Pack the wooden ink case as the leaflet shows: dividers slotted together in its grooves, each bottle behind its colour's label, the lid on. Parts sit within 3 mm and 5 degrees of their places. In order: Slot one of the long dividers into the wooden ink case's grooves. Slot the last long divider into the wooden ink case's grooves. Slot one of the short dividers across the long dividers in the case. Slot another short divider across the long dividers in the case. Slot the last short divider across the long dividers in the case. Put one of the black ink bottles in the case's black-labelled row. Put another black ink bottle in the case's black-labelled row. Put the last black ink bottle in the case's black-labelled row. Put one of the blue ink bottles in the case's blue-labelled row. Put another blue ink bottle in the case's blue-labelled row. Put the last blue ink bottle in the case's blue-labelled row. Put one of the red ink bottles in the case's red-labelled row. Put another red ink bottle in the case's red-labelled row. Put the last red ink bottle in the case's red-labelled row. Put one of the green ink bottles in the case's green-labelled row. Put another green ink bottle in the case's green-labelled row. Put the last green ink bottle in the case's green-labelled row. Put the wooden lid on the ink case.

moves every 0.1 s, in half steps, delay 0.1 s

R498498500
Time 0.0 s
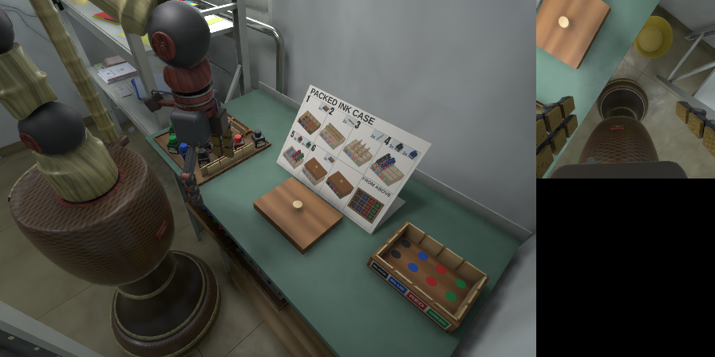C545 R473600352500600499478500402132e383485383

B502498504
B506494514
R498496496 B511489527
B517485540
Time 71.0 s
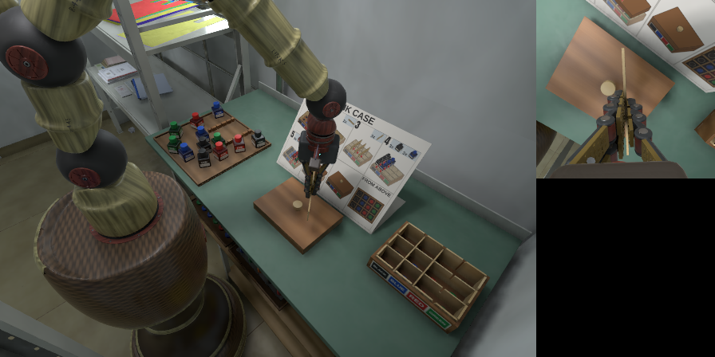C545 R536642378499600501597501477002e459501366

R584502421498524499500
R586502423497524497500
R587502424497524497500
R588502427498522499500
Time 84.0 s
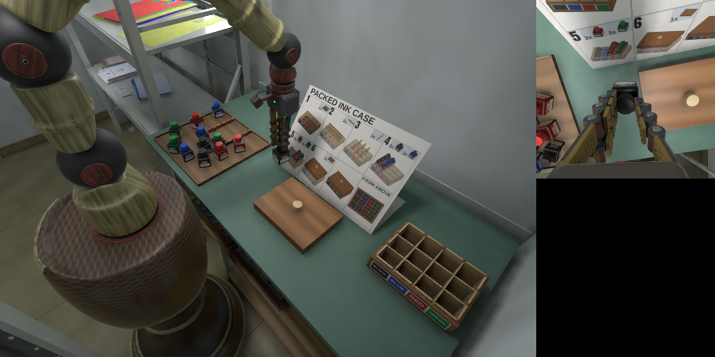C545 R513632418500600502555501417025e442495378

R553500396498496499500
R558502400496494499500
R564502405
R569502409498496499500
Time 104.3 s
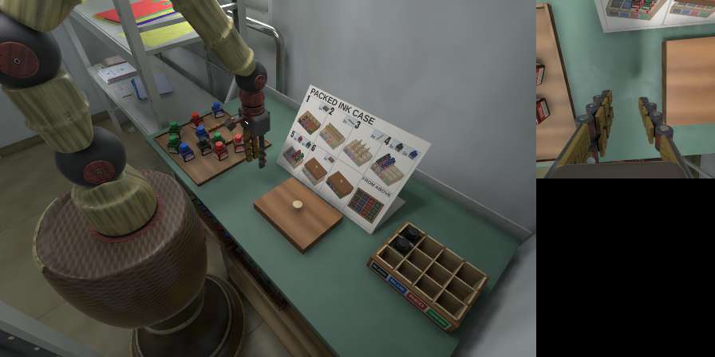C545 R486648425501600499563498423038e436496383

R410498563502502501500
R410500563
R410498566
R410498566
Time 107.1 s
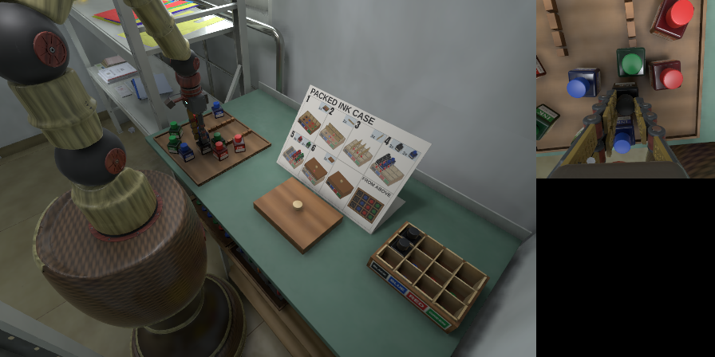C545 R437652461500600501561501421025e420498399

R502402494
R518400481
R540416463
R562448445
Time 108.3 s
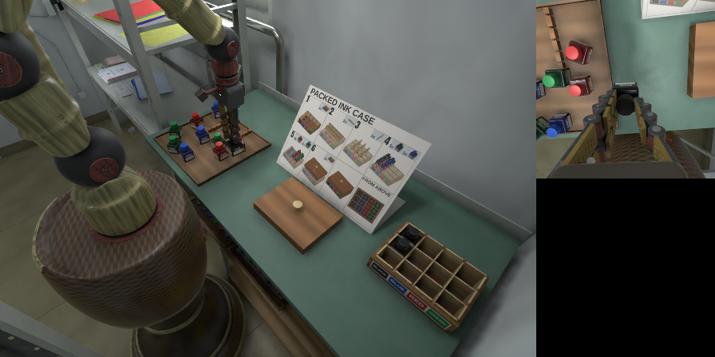C545 R477631428499600502562502422025e423490374

R587502424
R587502424
R586502423
R584502424498498496500
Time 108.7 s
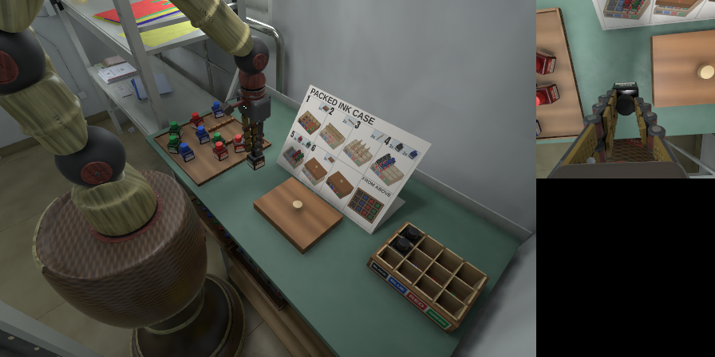C545 R496632412499600501563502422025e430491373

R584502424
R586502423
R587502424498498499500
R587500424
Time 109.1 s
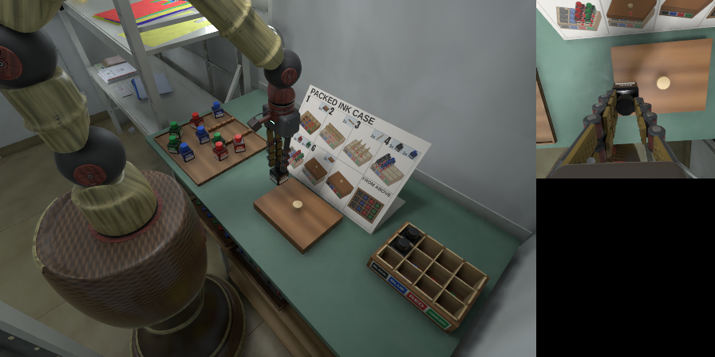C545 R514633397499600501564501423025e440493371

R587502424
R586502423
R584502424497498497500
R586502426
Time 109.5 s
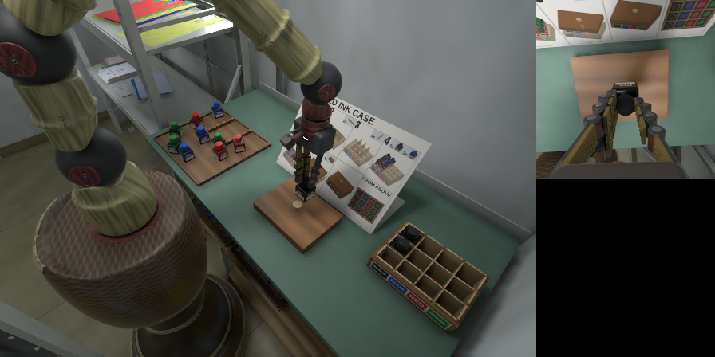C545 R533634381499600501565501424025e453497367

R587502424
R587502424
R586502423498498499500
R587502424
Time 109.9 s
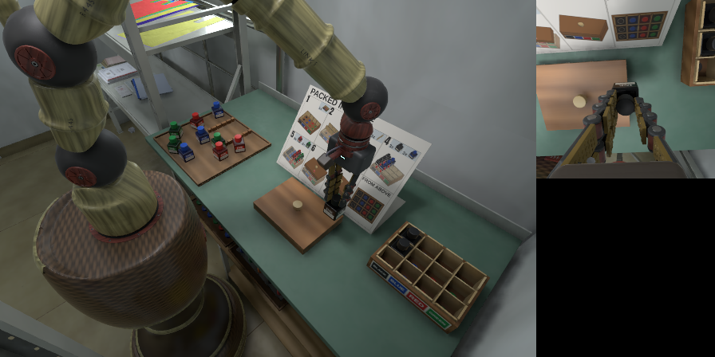C545 R551635365499600500565501424025e466503362

R584504424
R586502426
R584502429500498497500
R576502435
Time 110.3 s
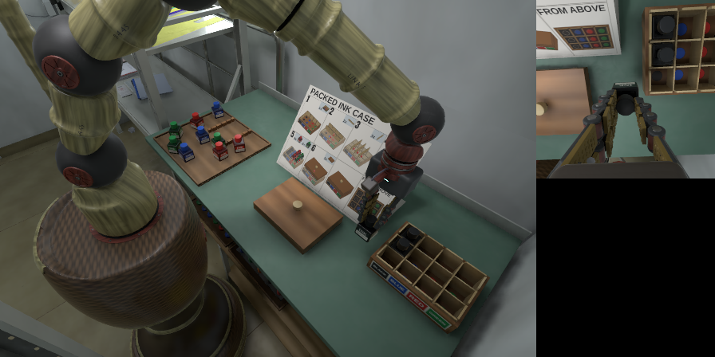C545 R570636350499600500566501425025e479512355

R564502444
R541498462
R521498481
R507496495
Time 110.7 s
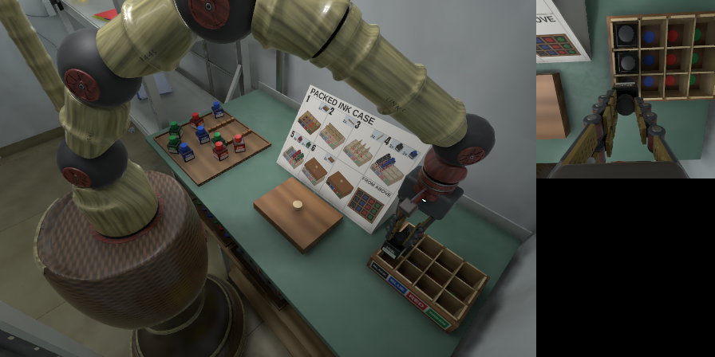C545 R580637341500600500566500425025e486518351

hold
R497496500498500499500
hold
hold
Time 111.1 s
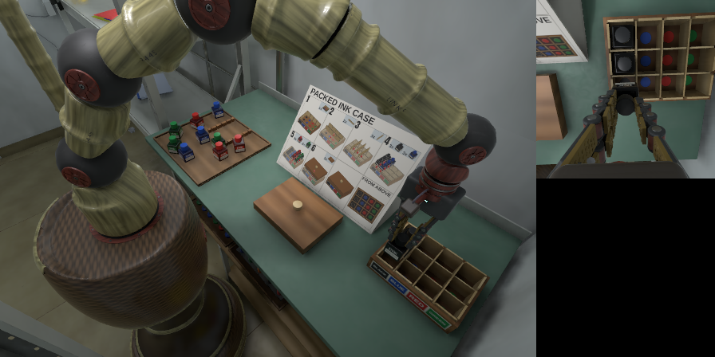C545 R580636341500600499566499425025e486518351

hold
hold
R496496505
hold
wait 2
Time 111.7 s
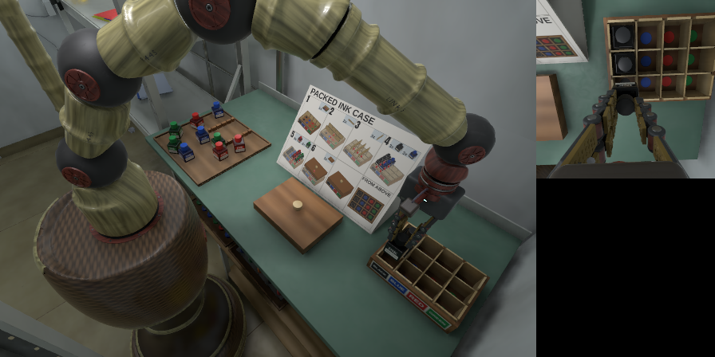C545 R580637341500600499566499425025e486518351

R496506502
R496518502502502501500
R497524503
R499524502
R497522500
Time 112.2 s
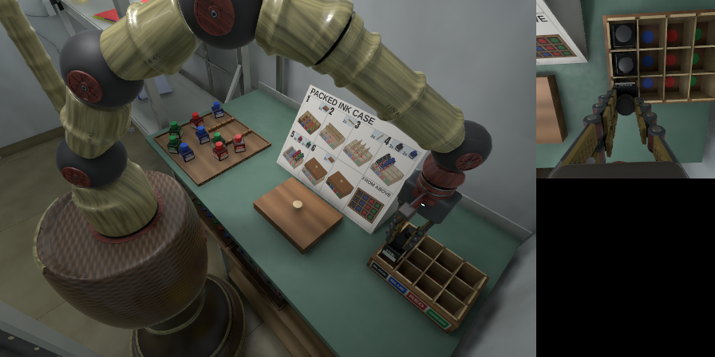C545 R580641341500600500566500424025e488521351

R494522501
R497530500
R497538500
R497540500
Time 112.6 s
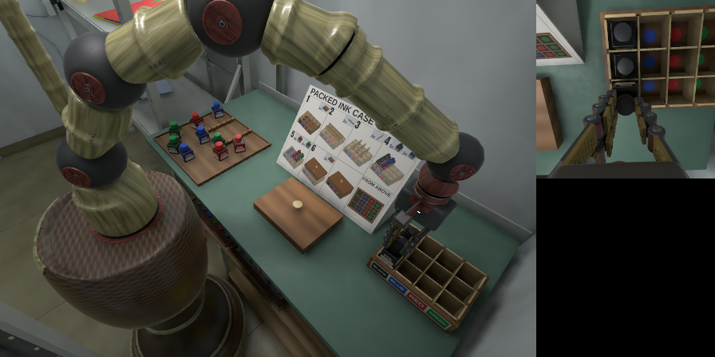C545 R580648341500600500566500424025e491524350

R499534502
R496524502
R496512502498500499513
R497502500
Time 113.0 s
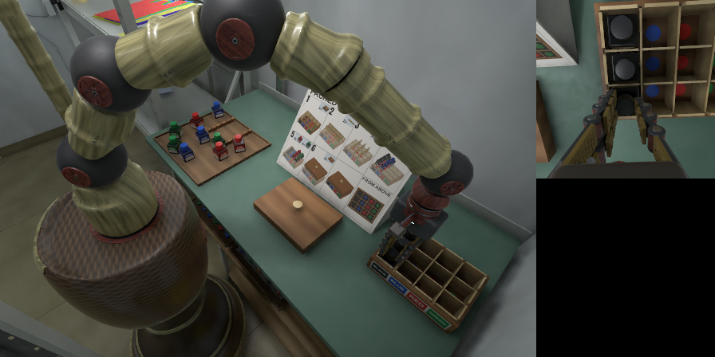C545 R580655341500600500566500424025e493527350

hold
hold
hold
hold
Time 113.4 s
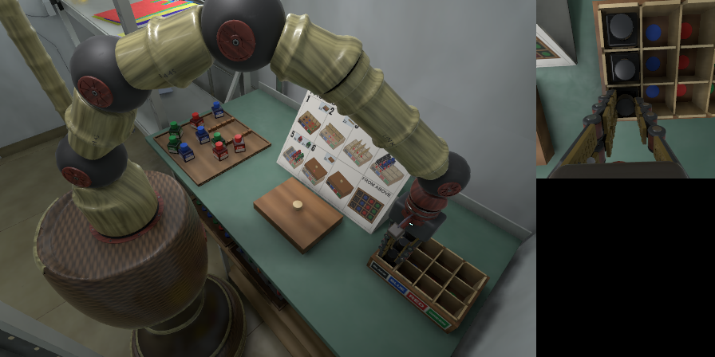C545 R580656341500600500566500424029e493527350

hold
hold
hold
hold
R497468503
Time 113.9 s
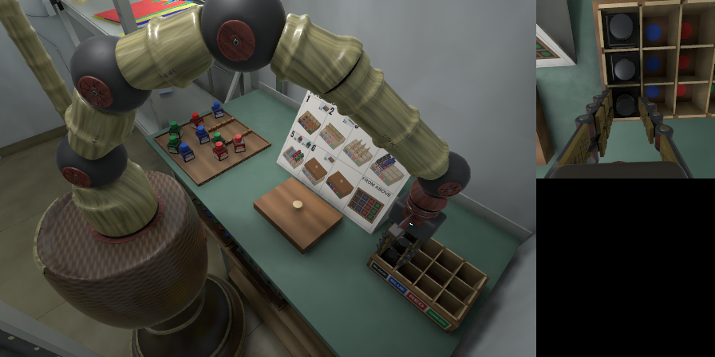C545 R580656341500600500566500424038e493527350

R489444507
R460444527
R426468550
R410484563
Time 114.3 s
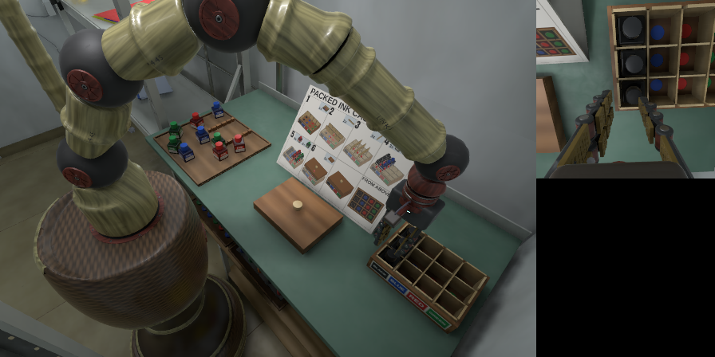C545 R573647346500600500566499425038e484518353

R406494565
R405500567
R406500565
R404498564
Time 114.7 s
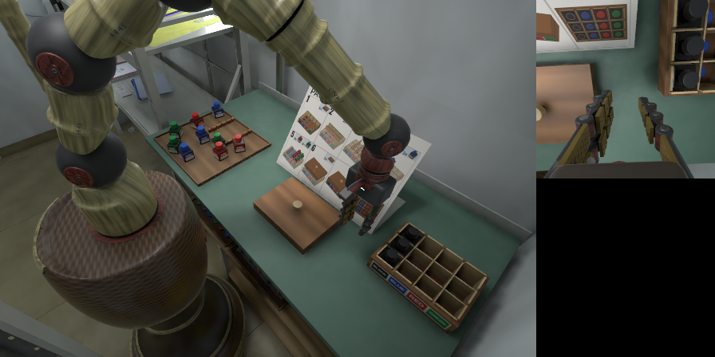C545 R553647360501600499566499424038e472509360

R403498566
R405498567
R406498565
R404498564
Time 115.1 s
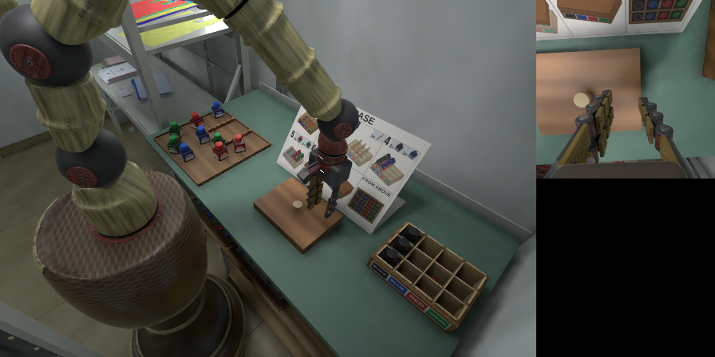C545 R533647375501600499565499424038e459502366

R404500564
R406500565502498501500
R406498565
R407498564
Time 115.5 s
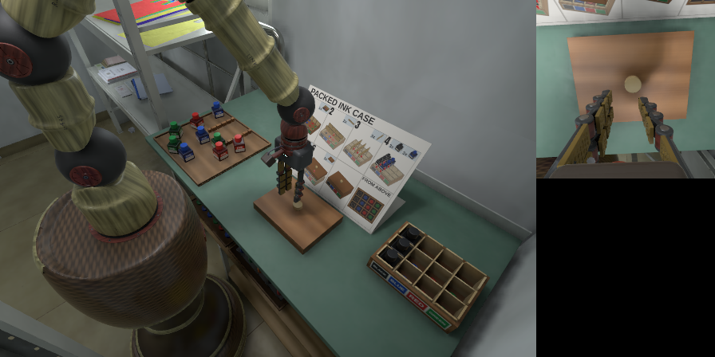C545 R513647389501600499566499425038e447497371

R406498563
R406500563503500503500
R406500563
R407500564
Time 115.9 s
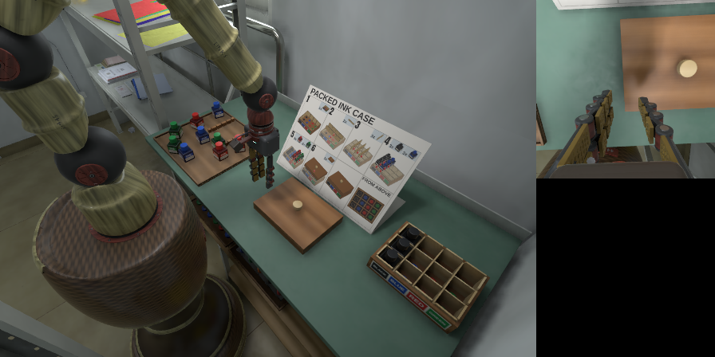C545 R492648402501600499566499425038e435495374

R407498564
R407498564
R407498564
R407498564
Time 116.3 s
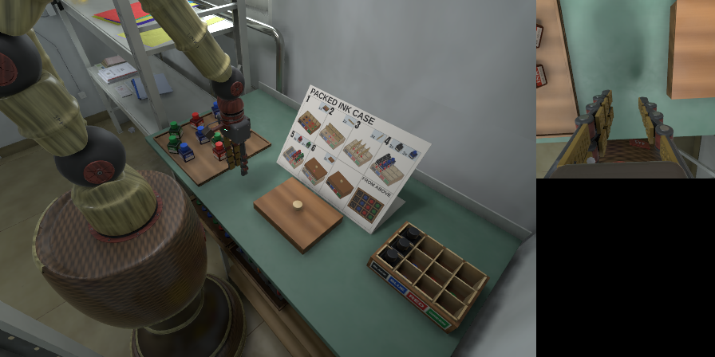C545 R473648416501600499566499425038e426493376

R407498564
R407500564
R407500564503498503500
R406498565
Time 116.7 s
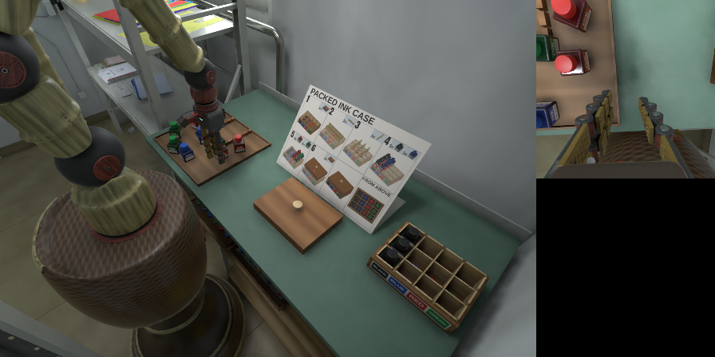C545 R453649430502600500566499425038e420493380

R406498565
R407498567
R409498565
R417498559
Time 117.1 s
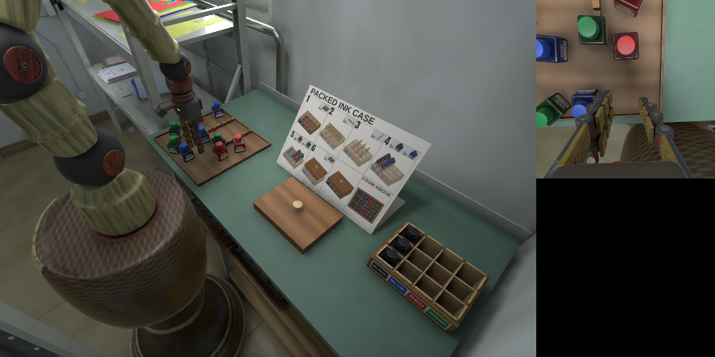C545 R433649444502600500567499426038e415494386

R428498550
R451498532
R472496519
R489496507
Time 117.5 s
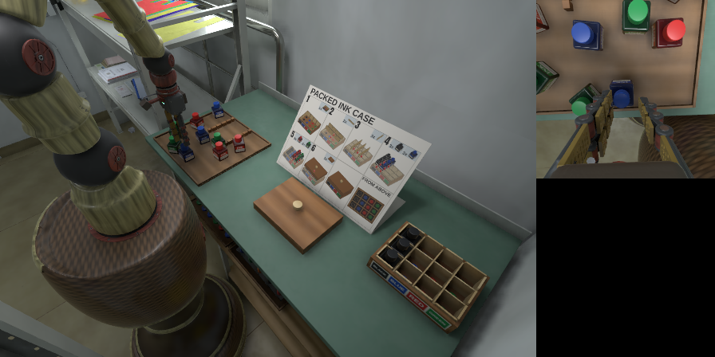C545 R422649452501600500567500426038e413495390

hold
hold
hold
hold
